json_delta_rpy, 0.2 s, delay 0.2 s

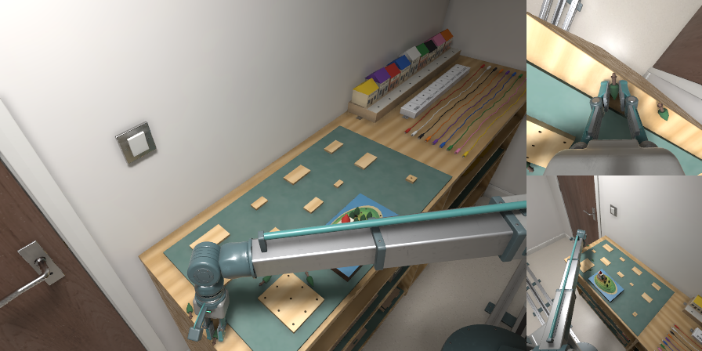R 628 721 851, -13 19 -97, 81 59 0, 15. Base. Camera 247 843 1696, 56 -48 -68, -69 -72 -7

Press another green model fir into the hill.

{"arm": {"position": {"x": 3.1, "y": -23.5, "z": 19.6}, "rotation": {"roll": 1.6, "pitch": 6.6, "yaw": -13.5}, "grip": 0.00}}
